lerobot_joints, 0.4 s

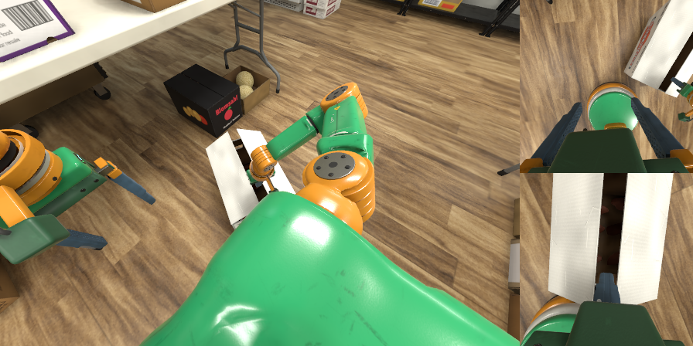R joints 59 74 -105 124 41 -61 97, 271 -273 372, 16 -10 -98, -49 -87 1, 0. L joints 113 15 -82 93 113 -102 82, 317 25 665, 0 0 -100, 0 -100 0, 80. Torso joints 400. Camera 93 -54 952, 30 -39 -87, -79 -62 0
{"right_j1.pos": 58.9, "right_j2.pos": 74.2, "right_j3.pos": -105.4, "right_j4.pos": 123.7, "right_j5.pos": 40.8, "right_j6.pos": -60.6, "right_j7.pos": 96.6, "right_grip.pos": 0, "left_j1.pos": 112.5, "left_j2.pos": 14.9, "left_j3.pos": -81.9, "left_j4.pos": 93.3, "left_j5.pos": 113.0, "left_j6.pos": -101.9, "left_j7.pos": 82.3, "left_grip.pos": 100, "t1.pos": 400.1}

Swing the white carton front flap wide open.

{"right_j1.pos": 55.8, "right_j2.pos": 71.2, "right_j3.pos": -106.1, "right_j4.pos": 119.2, "right_j5.pos": 37.7, "right_j6.pos": -57.4, "right_j7.pos": 98.7, "right_grip.pos": 0, "left_j1.pos": 112.5, "left_j2.pos": 14.8, "left_j3.pos": -82.0, "left_j4.pos": 93.1, "left_j5.pos": 112.9, "left_j6.pos": -101.9, "left_j7.pos": 82.2, "left_grip.pos": 100, "t1.pos": 400.0}
